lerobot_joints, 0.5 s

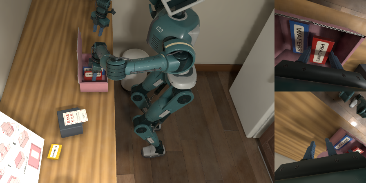R joints 117 48 -119 117 93 -71 20, 439 -196 171, 18 0 -98, -71 69 -13, 34. L joints 98 22 -115 102 82 -65 84, 455 61 65, 17 0 -98, -2 100 -1, 57. Torso joints 381. Base. Camera 391 1154 1227, -12 -64 -76, -99 7 10
{"right_j1.pos": 117.3, "right_j2.pos": 47.7, "right_j3.pos": -118.9, "right_j4.pos": 116.8, "right_j5.pos": 93.2, "right_j6.pos": -70.5, "right_j7.pos": 19.6, "right_grip.pos": 31, "left_j1.pos": 97.7, "left_j2.pos": 21.9, "left_j3.pos": -115.0, "left_j4.pos": 102.2, "left_j5.pos": 81.9, "left_j6.pos": -65.2, "left_j7.pos": 83.7, "left_grip.pos": 52, "t1.pos": 380.8, "forward.pos": 0.0, "left.pos": 0.0, "turn_left.pos": 0.0}

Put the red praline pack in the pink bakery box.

{"right_j1.pos": 117.3, "right_j2.pos": 47.7, "right_j3.pos": -118.9, "right_j4.pos": 116.7, "right_j5.pos": 93.3, "right_j6.pos": -70.5, "right_j7.pos": 19.5, "right_grip.pos": 31, "left_j1.pos": 92.5, "left_j2.pos": 20.1, "left_j3.pos": -117.9, "left_j4.pos": 98.8, "left_j5.pos": 77.1, "left_j6.pos": -61.3, "left_j7.pos": 84.9, "left_grip.pos": 63, "t1.pos": 380.4, "forward.pos": 0.0, "left.pos": 0.0, "turn_left.pos": 0.0}
